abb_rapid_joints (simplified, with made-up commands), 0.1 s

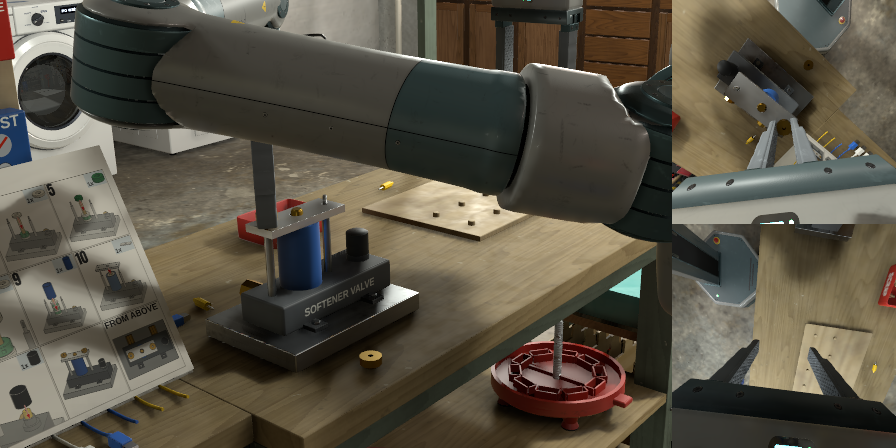R joints 116 54 -96 117 -70 97 -27, 504 -286 240, 0 0 -100, 100 -1 0, 90. L joints 107 41 -97 105 -77 91 -68, 582 206 176, 0 0 -100, -75 66 0, 25. Torso joints 674. Base. Camera -237 949 538, 65 -69 -32, -74 -68 -4
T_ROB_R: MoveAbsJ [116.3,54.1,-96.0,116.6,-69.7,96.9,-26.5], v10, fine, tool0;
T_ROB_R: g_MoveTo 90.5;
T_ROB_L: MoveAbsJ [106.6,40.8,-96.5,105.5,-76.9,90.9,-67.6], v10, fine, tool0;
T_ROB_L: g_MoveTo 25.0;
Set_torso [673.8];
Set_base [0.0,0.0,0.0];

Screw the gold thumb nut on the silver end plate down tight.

T_ROB_R: MoveAbsJ [116.2,54.1,-96.0,116.6,-69.7,96.8,-26.5], v10, fine, tool0;
T_ROB_L: MoveAbsJ [104.4,40.9,-93.5,105.4,-78.1,92.9,-105.7], v150, fine, tool0;
T_ROB_L: g_MoveTo 0.0;
Set_base [0.1,0.1,0.0];
